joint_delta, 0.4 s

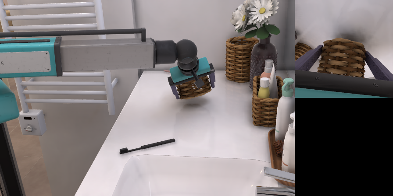R joints -64 85 250 39 -72 82, 270 821 60, -43 48 -76, -50 -83 -24, 125. Torso joints 700. Camera 1232 9 613, -77 48 -42, 56 83 -8

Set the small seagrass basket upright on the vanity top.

R522462490614532573487
